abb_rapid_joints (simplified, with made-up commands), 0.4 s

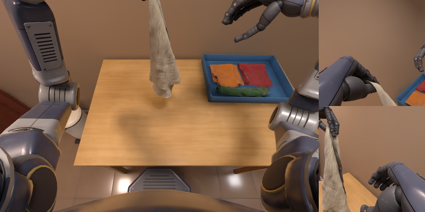R joints 42 63 -16 97 84 -101 8, 479 -204 1291, 3 57 -82, 83 45 34, 45, tips 15 17 124, 21 77 125, 4 77 125, -12 77 121, -27 79 109. L joints 16 69 -21 109 55 -87 30, 494 20 1363, 28 -59 -76, -76 35 -55, 0, tips 14 -48 124, 22 -52 126, 4 -49 125, -13 -47 121, -28 -49 110. Torso joints 676. Base. Head 0 60. Camera 101 -1 1521, 50 0 -87, 0 -100 0
T_ROB_R: MoveAbsJ [42.2,62.5,-16.3,96.5,84.2,-101.2,8.4], v10, fine, tool0;
T_ROB_R: g_MoveTo 45.1;
T_ROB_R: Set_thumb [14.8,16.8,124.5];
T_ROB_R: Set_index [21.0,76.8,125.2];
T_ROB_R: Set_middle [3.6,77.0,125.3];
T_ROB_R: Set_ring [-12.5,77.4,121.4];
T_ROB_R: Set_little [-27.1,79.3,109.2];
T_ROB_L: MoveAbsJ [16.4,68.5,-21.2,108.6,55.3,-87.3,29.5], v10, fine, tool0;
T_ROB_L: g_MoveTo 0.0;
T_ROB_L: Set_thumb [13.6,-48.0,124.0];
T_ROB_L: Set_index [22.3,-52.3,126.3];
T_ROB_L: Set_middle [4.4,-48.9,125.3];
T_ROB_L: Set_ring [-12.7,-46.7,121.2];
T_ROB_L: Set_little [-27.7,-49.3,109.6];
Set_torso [676.5];
Set_base [0.0,0.0,0.0];
Set_head [0.0,59.9];

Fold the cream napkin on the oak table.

T_ROB_R: MoveAbsJ [45.4,62.9,-17.0,95.0,86.2,-101.8,9.8], v50, fine, tool0;
T_ROB_R: g_MoveTo 45.4;
T_ROB_R: Set_thumb [15.0,17.2,124.5];
T_ROB_R: Set_index [20.9,76.8,125.2];
T_ROB_R: Set_middle [3.7,77.0,125.3];
T_ROB_R: Set_ring [-12.4,77.5,121.4];
T_ROB_R: Set_little [-27.2,79.5,109.1];
T_ROB_L: MoveAbsJ [16.2,69.8,-20.8,108.0,55.5,-87.5,29.8], v30, fine, tool0;
T_ROB_L: Set_thumb [18.9,-75.8,110.4];
T_ROB_L: Set_index [19.3,-31.3,116.9];
T_ROB_L: Set_middle [5.0,-41.1,121.2];
T_ROB_L: Set_ring [-12.7,-46.6,121.1];
T_ROB_L: Set_little [-27.8,-49.9,109.6];
Set_base [0.0,0.1,0.0];
